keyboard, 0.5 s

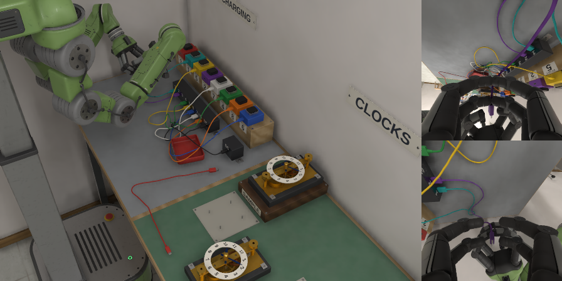R -253 978 1455, -48 78 40, -78 -18 -60, 23, tips 18 -19 131, 18 19 130, -18 19 131, -18 -19 131. L -275 998 1481, 54 71 -46, 65 0 76, 0, tips 19 6 131, 18 -5 132, -18 -7 130, -18 8 130. Base. Camera 1966, 0 68 74, 100 1 0

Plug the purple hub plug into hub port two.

R> d1 f1 x12 thumb 0 6 0 index 0 -7 0 middle 0 -7 0 ring 0 8 0 L> thumb 0 3 2 index 0 -3 4 middle 0 -4 3 ring 0 4 3
